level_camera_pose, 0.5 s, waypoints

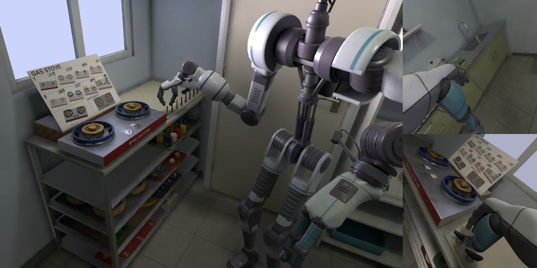R -156 666 1501, -6 100 0, -99 -6 -9, 19, tips 21 39 153, 30 78 155, 6 78 155. L 268 463 377, 0 100 0, 82 0 58, 119, tips 22 14 152, 30 -130 154, 6 -130 154. Base. Camera 755, 4 50 86, 100 -7 0
R461667625494600500401494491019t500500500i500500500m500500500 L567616344500600500582500558119t500500500i500500500m500500500 B500500500

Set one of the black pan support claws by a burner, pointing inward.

R461676625493600500401493492010t500504500i500493500m500493500
